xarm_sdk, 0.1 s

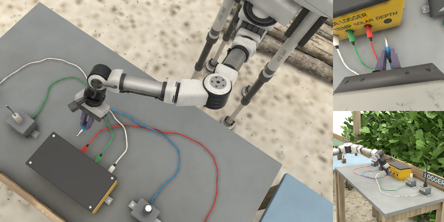R 886 -244 72, 47 5 -88, 8 -100 -1, 14. Base. Camera 1099 118 1236, -35 -14 -93, -61 78 11
arm.set_servo_cartesian([886.5, -244.0, 72.3, -179.3, -28.1, 4.2])
arm.set_gripper_position(105)
base.move(0.0, 0.0, 0.0)

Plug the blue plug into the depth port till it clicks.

arm.set_servo_cartesian([911.0, -254.5, 60.7, -179.3, -28.2, 4.0])
arm.set_gripper_position(0)
base.move(0.1, 0.0, 0.0)
